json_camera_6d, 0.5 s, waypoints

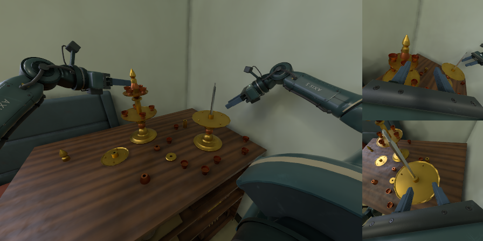R 230 -78 568, -63 43 65, 51 -41 76, 49. L -229 -148 464, 52 -18 84, 85 24 -48, 60. Base. Head -39 29. Camera 440, 0 -88 -48
{"right": {"position": [0.230, -0.078, 0.568], "rotation": [-0.590, -0.806, -0.038, 0.511, -0.409, 0.756], "gripper": 0.049}, "left": {"position": [-0.229, -0.148, 0.464], "rotation": [0.110, -0.955, -0.275, 0.847, 0.235, -0.476], "gripper": 0.060}, "base": [0.000, 0.000, 0.000], "head": [-0.681, 0.499]}

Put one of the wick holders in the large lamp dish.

{"right": {"position": [0.262, -0.091, 0.563], "rotation": [-0.417, -0.899, 0.133, 0.793, -0.288, 0.537], "gripper": 0.049}, "left": {"position": [-0.229, -0.148, 0.464], "rotation": [0.111, -0.955, -0.275, 0.847, 0.235, -0.476], "gripper": 0.060}, "base": [0.000, 0.000, 0.000], "head": [-0.684, 0.499]}
